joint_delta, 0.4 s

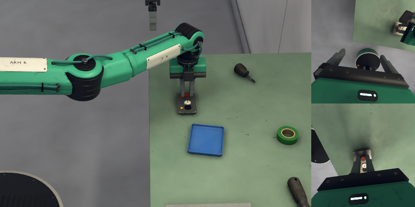R joints 79 -7 -85 35 78 -84 -49, 753 48 881, 1 0 -100, 100 2 1, 16. L joints 73 34 -54 89 74 -115 47, 648 230 1052, 0 0 -100, 0 -100 0, 110. Torso joints 639. Camera 644 -1241 1935, 0 76 -65, 100 -2 -1

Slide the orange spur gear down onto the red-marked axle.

R494496499490496507495484 L500500500500500500500500
